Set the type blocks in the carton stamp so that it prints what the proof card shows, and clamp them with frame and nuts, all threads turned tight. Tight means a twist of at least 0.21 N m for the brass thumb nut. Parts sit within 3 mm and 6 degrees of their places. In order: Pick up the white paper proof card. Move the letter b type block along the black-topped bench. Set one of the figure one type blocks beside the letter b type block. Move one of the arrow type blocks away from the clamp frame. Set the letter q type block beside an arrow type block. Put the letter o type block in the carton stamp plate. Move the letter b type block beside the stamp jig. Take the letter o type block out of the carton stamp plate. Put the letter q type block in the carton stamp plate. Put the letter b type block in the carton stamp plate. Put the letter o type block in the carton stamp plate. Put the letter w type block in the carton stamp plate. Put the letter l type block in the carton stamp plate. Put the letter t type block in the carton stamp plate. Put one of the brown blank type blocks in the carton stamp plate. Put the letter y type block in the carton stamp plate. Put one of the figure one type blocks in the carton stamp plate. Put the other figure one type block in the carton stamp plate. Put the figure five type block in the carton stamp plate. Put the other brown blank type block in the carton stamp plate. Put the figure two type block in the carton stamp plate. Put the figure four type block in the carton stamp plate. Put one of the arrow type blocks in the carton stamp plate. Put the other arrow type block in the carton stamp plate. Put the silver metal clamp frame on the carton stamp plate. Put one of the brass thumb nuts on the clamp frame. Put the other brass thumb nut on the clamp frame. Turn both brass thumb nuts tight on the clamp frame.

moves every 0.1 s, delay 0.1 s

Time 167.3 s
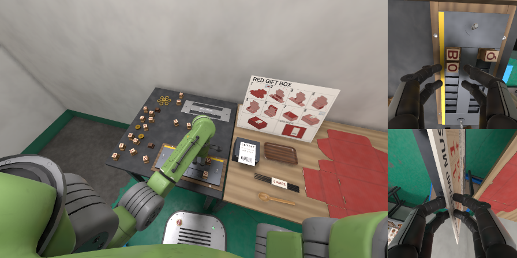C555 R660608193534593485501516599000t518493645i518507646m482507646r482494646e582599222 L505668325500600499471499404040t518528647i518472647m482472646r482527647e459614264 E508555

L461487518500499500500
L449495523500498500500
L443499526500497500500
L441501526
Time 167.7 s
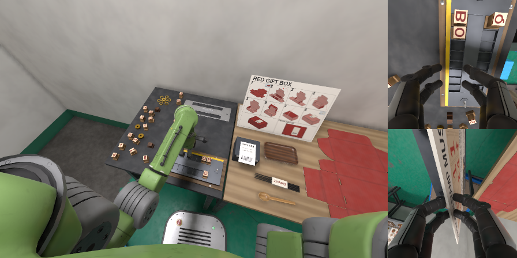C555 R660607193534593485501516599000t518493645i518507646m482507646r482494646e582598222 L487663333501600499473499404040t518528647i518472647m482472646r482528647e456613265 E508555

L442500526500498501500
L442501526501498501500
L440500525501498501500
L439500522501498501500
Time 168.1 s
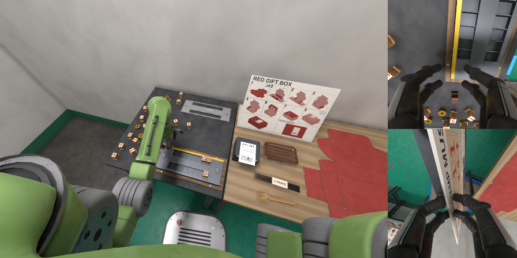C555 R660607193534593485501516599000t518493645i518507646m482507646r482494646e582598222 L459663346501600499477499403040t518528647i518472647m482472646r482528647e450614272 E508555

L439500519501498501500
L438501517501498501500
L438501516501497501500
L438500515
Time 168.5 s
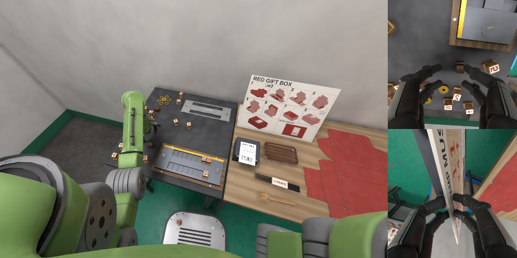C555 R660607193534593485501516599000t518493645i518507646m482507646r482494646e583598222 L433663355501600499480500402040t518528647i518472647m482472646r482528647e444613280 E508555

L438501515501498501500
L440504515501498501500
L449507513501498501500
L463509509
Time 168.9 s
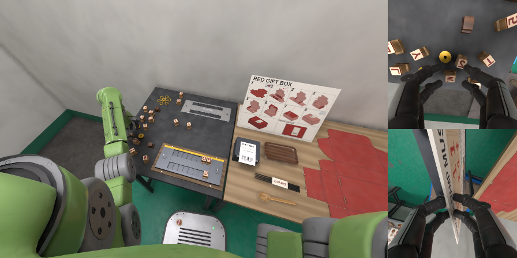C555 R660607192534593485501516599000t518493645i518507646m482507646r482494646e583598221 L410664360501600499483499401040t518528647i518472647m482472646r482528647e436612288 E508555

L478508505
L491504501
L498501500
hold
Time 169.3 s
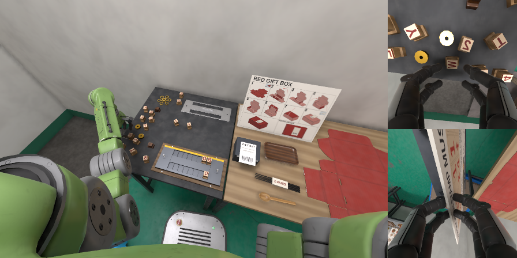C555 R660607192534593485501516599000t518493645i518507646m482507646r482494646e583598221 L403667362501600500483500401040t518528647i518472647m482472646r482528647e431611292 E508555

hold
hold
hold
hold
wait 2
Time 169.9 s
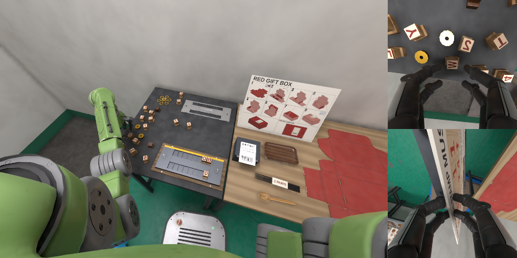C555 R660607192534593485501516599000t518493645i518507646m482507646r482494646e583598221 L403667363500600500483500401040t518528647i518472647m482472646r482528647e431612292 E508555

L500500500
hold
hold
hold
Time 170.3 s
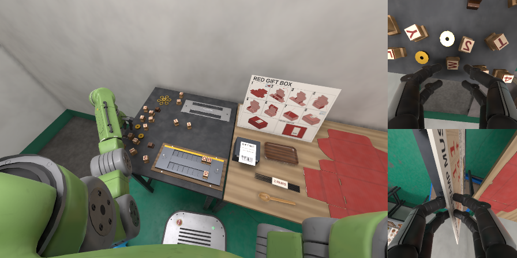C555 R660607192534593485501516599000t518493645i518507646m482507646r482494646e583598221 L403667363500600500483500401040t518528647i518472647m482472646r482528647e431612292 E508555

L499508499t500498500i500501500m500501500r500499500
L499515499t500495499i500507498m500506499r500494499
Rt501523486i499464475m499465476r499537472 L499514500t500497500i500503500m500502500r500498500
L499510500t500497499i500504499m500503499r500496499
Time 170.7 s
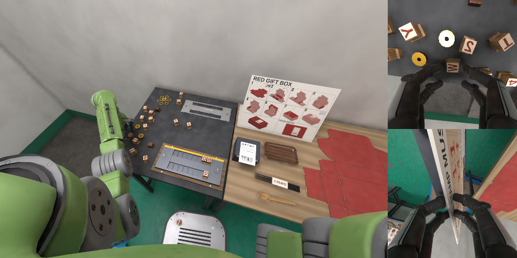C555 R660607192534593485501516599000t518493645i518507646m482507646r482494646e583598222 L403672363500600500483500401033t518525647i518476646m482475646r482524646e431613292 E508555

L500506499t500492498i500510498m500510498r500490498
Lt500498500i500503500m500502500r500497500
Lt500495498i500508498m500507498r500493498
Lt500504501i500495501m500495501r500505501
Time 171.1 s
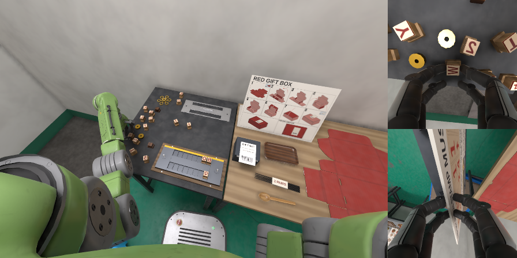C555 R660607192534593485501516599000t519493645i518507646m482507646r482494646e583598221 L403673363500600500483500401024t518521646i518481646m482480645r482519645e432614291 E508555

Lt500499501i500500501m500500501r500500501
Lt500503502i500497502m500502502r500499502
Lt500502501i500499501m500508501r500497501
Lt500502500m500504500r500496500
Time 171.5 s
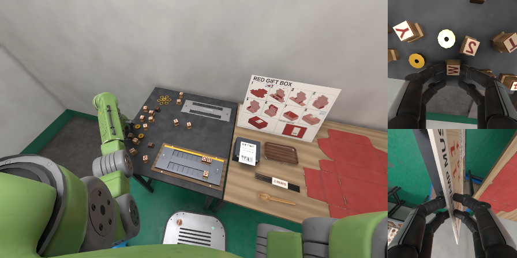C555 R660607192534593485501516599000t519493645i518507646m482507646r482494646e583598221 L403673363500600500483500401027t518522647i518479647m482480646r482519647e432614291 E508555

Lm500505500r500495500
Lt500496499i500505499m500503499r500496499
Lt500490497i500513496m500510496r500490496
Lt500495500i500505500m500501500r500498500
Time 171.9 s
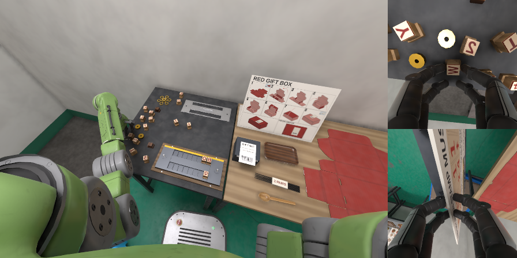C555 R660607192534593485501516599000t519493645i518507646m482507646r482494646e583598221 L403673363500600500483500401025t518522646i518481647m482486646r482514646e432614291 E508555

Lt500501500i500501500r500501500
Lt500496499i500507498m500504499r500496499
Lt500490496i500516493m500513494r500487494
Lt500486495i500519492m500517492r500483493
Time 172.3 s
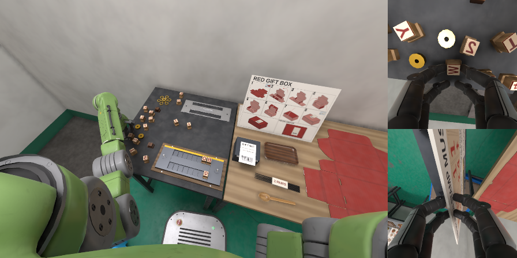C555 R660607192534593485501516599000t519493645i518507646m482507646r482494646e583598221 L403673363500600500483500401020t518520646i518484646m482493644r482508644e432614291 E508555

L499498499
L499490499t500486495i500518493m500512495
L500480499r500489495
L510470498500500499500
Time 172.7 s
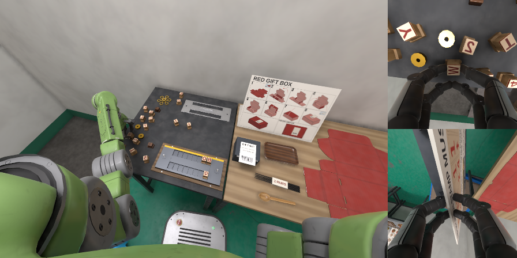C555 R660607192534593485501516599000t519493645i518507646m482507646r482494646e583598221 L403669363500600500483500401018t518519646i518484646m482495643r482506643e432612291 E508555

L523465496500501498500
L541477492501501496500
L557492490501502494500
L565499489500502494500
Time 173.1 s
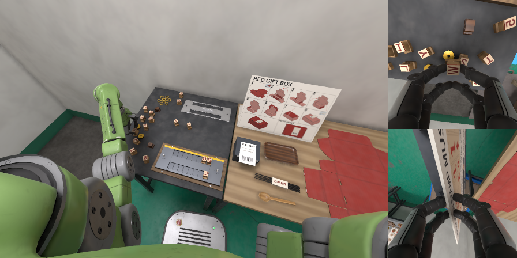C555 R660607192534593485501516599000t519493645i518507646m482507646r482494646e583598222 L421659360505600502482503402018t518518646i518484646m482495644r482506643e438609286 E508555

L566500488500502494500
L566500488501502493500
L565500489501502493500
L565501488501502493500
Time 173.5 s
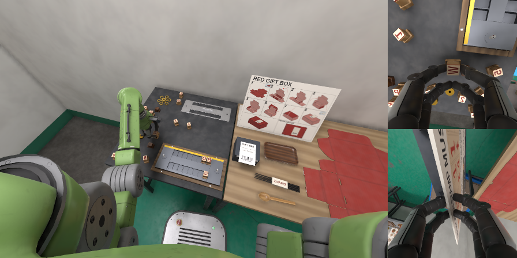C555 R660607193534593485501516599000t519493645i518507646m482507646r482494646e583598222 L450659355512599503479506402018t518518646i518484646m482495644r482506643e447609277 E508555

L564501484501502493500
L560500474502503492500
L555500464502503491500
L552501458502503490500
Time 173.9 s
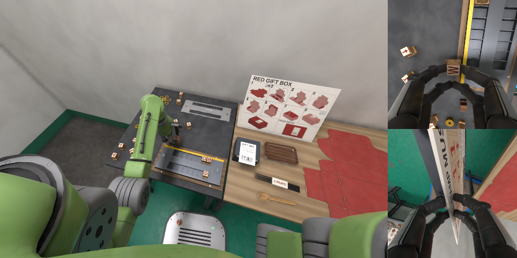C555 R660607192534593485501516599000t519493645i518507646m482507646r482494646e582598221 L476659344522597506476511404018t518518646i518484646m482495644r482506643e451610265 E508555

L548502456502503490500
L540504461502502492500
L532508470501502494500
L519518483500501496500
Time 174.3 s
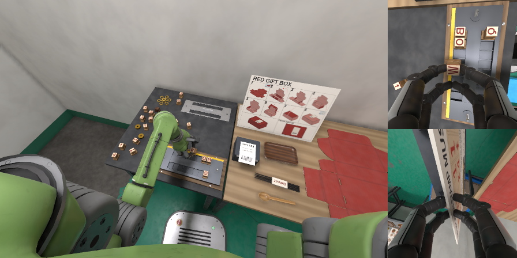C555 R660607193534593485501516599000t519493645i518507646m482507646r482494646e582598222 L493660329532594508475517405018t518518646i518484646m482495644r482506643e449612253 E508555

L508525494
L502518499
hold
hold
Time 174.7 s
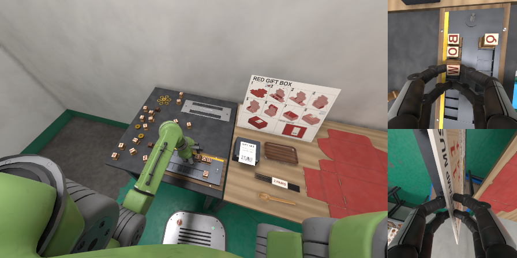C555 R660607193534593485501516599000t519493645i518507646m482507646r482494646e582598222 L497668326534594508474517405018t518518646i518484646m482495644r482506643e448615250 E508555

hold
hold
hold
hold
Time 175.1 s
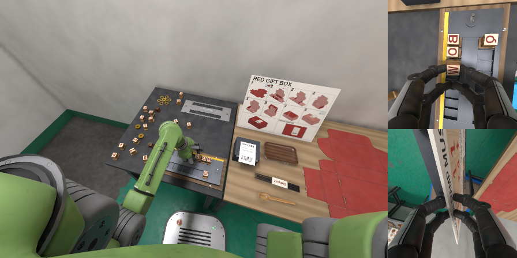C555 R660607193534593485501516599000t519493645i518507646m482507646r482494646e582598222 L497667326534594508474517405018t518518646i518484646m482495644r482506643e448615250 E508555

L499503501500501500500
L500506501
Re500498500 L499506500500501500500e500508501
Re500497501 L498504498500501501500e500508499
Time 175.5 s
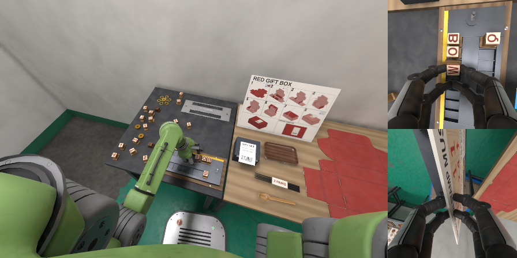C555 R660607193534593485501516599000t519493645i518507646m482507646r482494646e582597222 L497669326534594507473517405018t518518646i518484646m482495644r482506643e449616250 E508555

Re500497501 L498501497501500505500e500504500
L500500497502499511500
L502501499498499515500
L504502502493500518500
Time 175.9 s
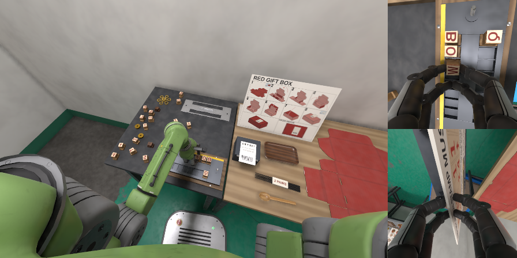C555 R660606193534593485501516599000t519493645i518507646m482507646r482494646e582597222 L498669326520598508472514405018t518517646i518483646m482495644r482506643e450616253 E508555

L504503503493500517500
L503503503494500514500
L502501501497500508500
L501501500499500503500
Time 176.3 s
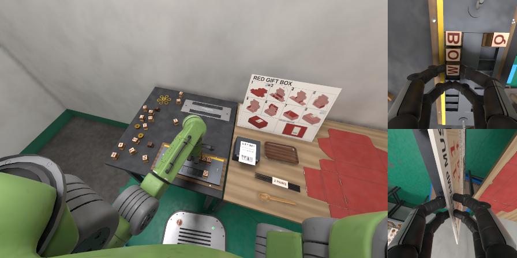C555 R660606193534593485501516599000t519493645i518507646m482507646r482494646e582597222 L499670327500600500470500404018t519518646i518483646m482495644r482506643e456612262 E508555

hold
hold
hold
hold
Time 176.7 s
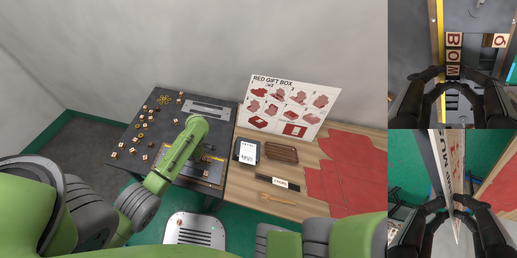C555 R660606193534593485501516599000t519493645i518507646m482507646r482494646e582597222 L500670327500600500470499404018t518518646i518483646m482495644r482506643e457612263 E508555

Lt500494498i500510497m500506498r500494498
Lt500499500i500501500m500501500r500499500
Lt500501500i500499500m500499500r500501500
Lt500501500i500498500m500498500r500501500
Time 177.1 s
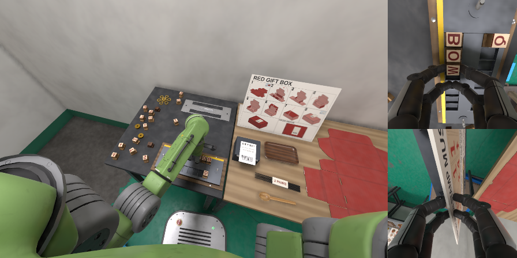C555 R660606193534593485501516599000t519493645i518507646m482507646r482494646e582597222 L500670327500600499470499404021t518519646i518482646m482494644r482507644e457612263 E508555

Lt500502500i500498500r500502500
Lt500503500i500498500m500497500r500503500
Lt500509500i500492500m500486501r500515501
Lt500509500i500492500m500482502r500517502
